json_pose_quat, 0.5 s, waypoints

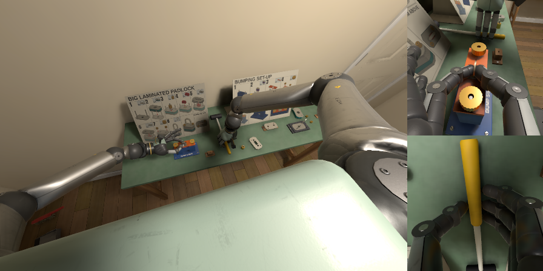R 465 -263 868, 4 0 -100, 4 100 1, 20, tips 0 -20 145, 23 19 146, 0 18 147, -23 18 147. L 482 -4 952, 7 -95 -31, -100 -6 -4, 0, tips 0 7 145, 23 -78 145, 0 -6 146, -23 -78 145. Base. Head -16 58. Camera 120 -20 1600, 50 -15 -85, -28 -96 0
{"right": {"position": [0.465, -0.263, 0.868], "rotation": [0.022, 0.020, 1.000, 0.003], "gripper": 0.020, "thumb": [0.000, -0.020, 0.145], "index": [0.023, 0.019, 0.146], "middle": [0.000, 0.018, 0.147], "ring": [-0.023, 0.018, 0.147]}, "left": {"position": [0.482, -0.004, 0.952], "rotation": [0.392, 0.581, -0.562, 0.439], "gripper": 0.000, "thumb": [0.000, 0.007, 0.145], "index": [0.023, -0.078, 0.145], "middle": [0.000, -0.006, 0.146], "ring": [-0.023, -0.078, 0.145]}, "base": [0.000, 0.000, 0.000], "head": [-0.286, 1.021]}

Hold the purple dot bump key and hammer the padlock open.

{"right": {"position": [0.464, -0.263, 0.867], "rotation": [0.022, 0.019, 1.000, 0.001], "gripper": 0.000, "thumb": [0.000, 0.004, 0.136], "index": [0.023, 0.006, 0.143], "middle": [0.000, 0.002, 0.142], "ring": [-0.023, 0.004, 0.142]}, "left": {"position": [0.482, -0.003, 0.952], "rotation": [0.392, 0.581, -0.563, 0.438], "thumb": [0.000, -0.014, 0.132], "index": [0.023, -0.077, 0.145], "middle": [0.000, 0.027, 0.124]}, "head": [-0.284, 1.019]}
